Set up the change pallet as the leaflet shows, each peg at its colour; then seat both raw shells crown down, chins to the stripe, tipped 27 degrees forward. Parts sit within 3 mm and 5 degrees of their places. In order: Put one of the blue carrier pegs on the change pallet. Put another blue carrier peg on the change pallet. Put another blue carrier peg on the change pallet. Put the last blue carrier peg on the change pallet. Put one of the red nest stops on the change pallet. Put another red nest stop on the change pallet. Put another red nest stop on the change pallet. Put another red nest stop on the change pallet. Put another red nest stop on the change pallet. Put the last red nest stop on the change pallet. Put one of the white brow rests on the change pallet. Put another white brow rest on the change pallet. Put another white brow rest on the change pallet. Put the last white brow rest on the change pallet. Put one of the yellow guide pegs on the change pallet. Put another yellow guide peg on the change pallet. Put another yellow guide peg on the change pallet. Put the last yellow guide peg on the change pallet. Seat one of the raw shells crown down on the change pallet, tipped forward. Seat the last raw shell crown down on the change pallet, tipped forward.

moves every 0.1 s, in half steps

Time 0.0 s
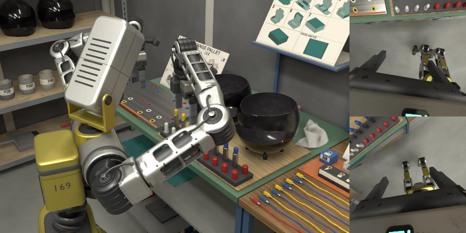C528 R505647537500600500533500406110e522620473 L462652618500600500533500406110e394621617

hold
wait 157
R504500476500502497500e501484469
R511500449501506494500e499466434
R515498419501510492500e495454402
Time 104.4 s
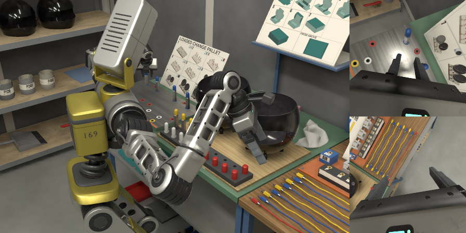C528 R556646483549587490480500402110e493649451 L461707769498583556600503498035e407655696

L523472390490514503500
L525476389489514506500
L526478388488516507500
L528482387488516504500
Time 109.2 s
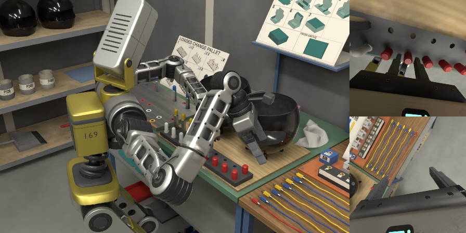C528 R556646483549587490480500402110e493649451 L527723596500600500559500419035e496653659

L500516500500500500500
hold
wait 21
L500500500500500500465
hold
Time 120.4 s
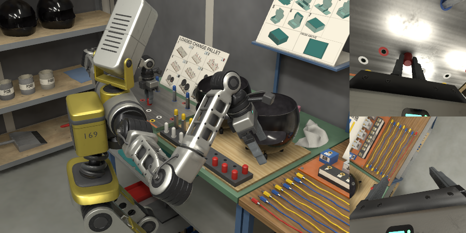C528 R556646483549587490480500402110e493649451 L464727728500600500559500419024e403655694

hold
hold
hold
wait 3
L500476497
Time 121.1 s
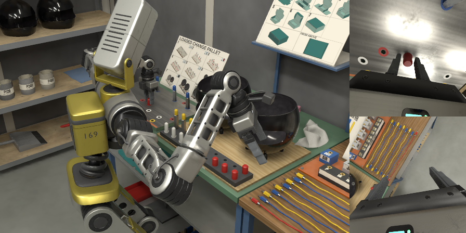C528 R556646483549587490480500402110e493649451 L464727728500600500559500419035e403655694

L502448496
L506422485
L513408472e493504495
L523410451e500506497
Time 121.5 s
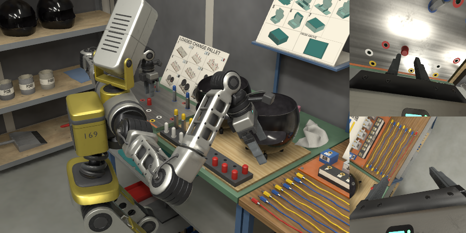C528 R556646483549587490480500402110e493649451 L466712724500600500559500419035e400655693

L533422431
L539442414
L543460405
L545474401
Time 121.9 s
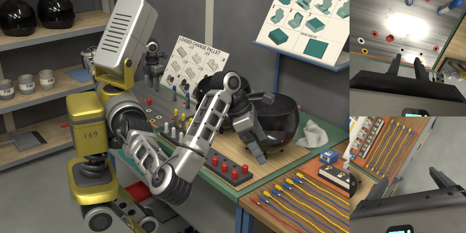C528 R556646483549587490480500402110e493649451 L473699708500600501559500419035e403654694

L548482399
L547490397
L547496397
L547500397499502498500
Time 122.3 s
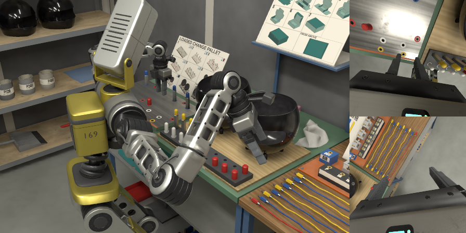C528 R556646483549587490480500402110e493649451 L483696686500600501559500419035e413652697

L548502396
L548506396e583476509
L547508397498500501500e592470504
L548508399
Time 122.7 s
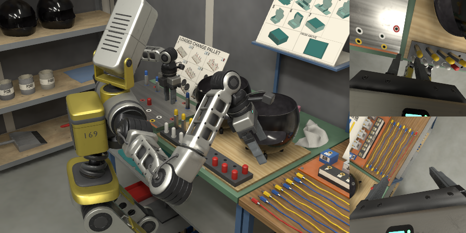C528 R556646483549587490480500402110e493649451 L493697664500600501558500419035e430647699

L548510399
L548512399
L548514399
L548516399
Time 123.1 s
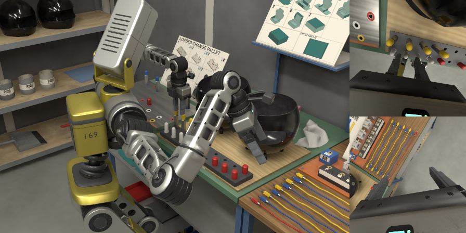C528 R556646483549587490480500402110e494649451 L503700642500600501558501419035e454643695

L548518399
L548522402e601498444
L546526403e595500436
L547536407e585506433
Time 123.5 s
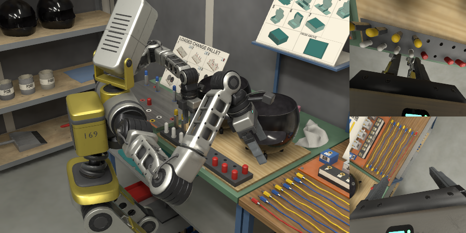C528 R556646483549587490480500402110e493649451 L513704621500600501558501419035e477643682

L542544414
L530548441
L517544469
L508528491
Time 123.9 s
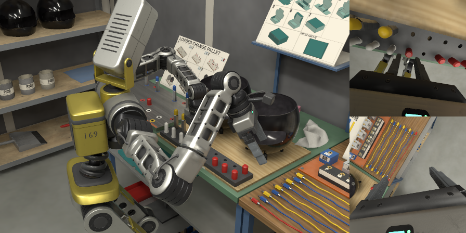C528 R556646483549587490480500402110e493649451 L519714607500600501558501419035e488647671

L503510498
hold
hold
hold
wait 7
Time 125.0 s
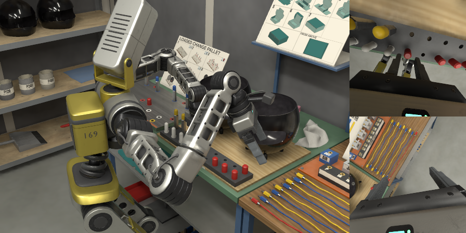C528 R556646483549587490480500402110e493649451 L519715607500600500558500419035e489648671

hold
hold
L498526501
L500548503
L498546501
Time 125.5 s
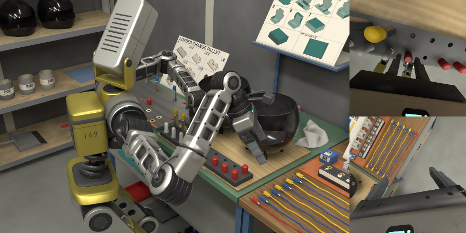C528 R556646483549587490480500402110e493649451 L519722607500600500558500419035e489651671

L500530500
L500516500
hold
hold
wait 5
